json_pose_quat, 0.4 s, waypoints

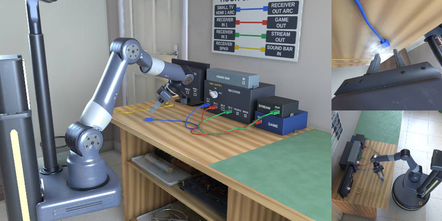R 426 239 58, -55 38 -74, -57 -82 0, 40. Base. Camera -114 -1179 478, 38 89 -27, 92 -40 -1
{"arm": {"position": [0.426, 0.239, 0.058], "rotation": [0.108, -0.891, 0.280, 0.342], "gripper": 0.040}, "base": [0.000, 0.000, 0.000]}

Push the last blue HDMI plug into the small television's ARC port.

{"arm": {"position": [0.410, 0.250, 0.017], "rotation": [0.109, -0.893, 0.275, 0.339]}}
